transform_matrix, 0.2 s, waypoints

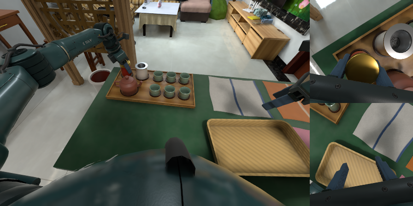R 409 -315 169, 24 24 -94, 70 -71 0, 65. L 665 245 57, 21 -22 -95, -71 -71 1, 55. Base. Head 8 50. Camera 106 11 459, 64 9 -77, 14 -99 0
right matrix: 0.671 0.701 0.241 0.409 0.660 -0.713 0.238 -0.315 0.338 0.000 -0.941 0.169; gripper: 0.065
left matrix: 0.673 -0.708 0.214 0.665 -0.673 -0.706 -0.221 0.245 0.307 0.005 -0.952 0.057; gripper: 0.055
base: 0.000 0.000 0.000
head: 0.140 0.871

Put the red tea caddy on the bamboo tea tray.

right matrix: 0.671 0.701 0.241 0.409 0.660 -0.713 0.238 -0.314 0.338 0.000 -0.941 0.169
left matrix: 0.676 -0.706 0.211 0.665 -0.672 -0.708 -0.215 0.245 0.302 0.003 -0.953 0.051; gripper: 0.052
base: 0.001 0.000 0.000
head: 0.139 0.868
